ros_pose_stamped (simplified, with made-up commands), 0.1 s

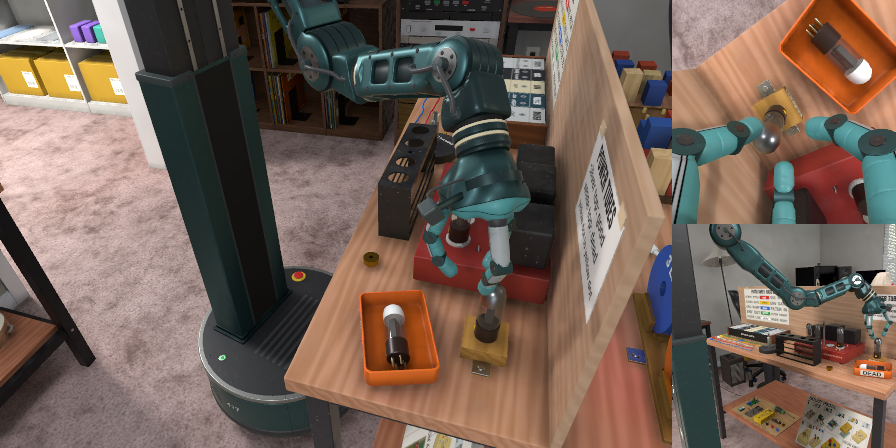R 610 -261 141, 8 -10 -99, -66 74 -13, 42, tips 0 -29 152, 26 15 153, -26 15 153. Camera 712 -711 558, -45 65 -61, 85 53 -6
pose: {position: {x: 0.6101, y: -0.2609, z: 0.1411}, orientation: {x: -0.356, y: 0.932, z: -0.061, w: 0.018}}
gripper: {position: 0.0424}
thumb: {thumb_x: 0.0000, thumb_y: -0.0294, thumb_z: 0.1523}
index: {index_x: 0.0256, index_y: 0.0148, index_z: 0.1526}
middle: {middle_x: -0.0256, middle_y: 0.0148, middle_z: 0.1527}

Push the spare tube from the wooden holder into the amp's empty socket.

pose: {position: {x: 0.6321, y: -0.2554, z: 0.1509}, orientation: {x: -0.373, y: 0.928, z: -0.007, w: 0.006}}
gripper: {position: 0.0425}
thumb: {thumb_x: 0.0000, thumb_y: -0.0294, thumb_z: 0.1520}
index: {index_x: 0.0252, index_y: 0.0151, index_z: 0.1526}
middle: {middle_x: -0.0257, middle_y: 0.0151, middle_z: 0.1527}
